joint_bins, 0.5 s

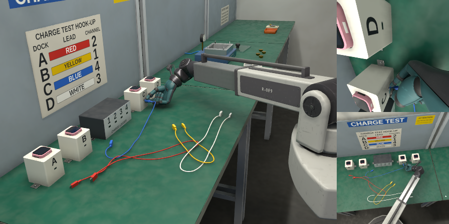R joints 52 83 260 52 -81 83, 673 -485 48, 82 58 -2, 3 -7 -100, 0, tips 11 48 119, 16 63 122, 6 33 71, -8 29 64, -17 31 56. Torso joints 568. Base. Camera 344 895 590, 16 -90 -40, -99 -15 -3

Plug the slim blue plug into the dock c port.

129 127 126 128 128 127 0 128 128 128 128 128 128 128 128 128 128 128 128 128 128 128 128 128 128 128
